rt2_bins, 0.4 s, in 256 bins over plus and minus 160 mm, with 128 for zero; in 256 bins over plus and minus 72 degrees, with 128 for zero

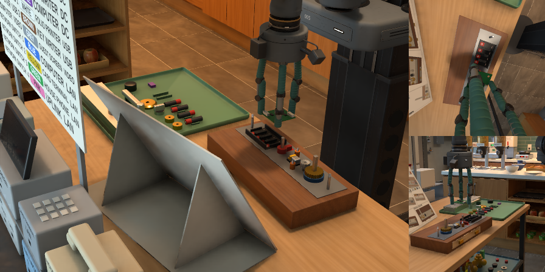R 491 294 968, 0 0 -100, -54 -84 0, 63. Camera 1228 1229 1567, -44 -75 -49, -86 50 1

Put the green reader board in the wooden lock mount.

0 122 171 106 128 128 128 151
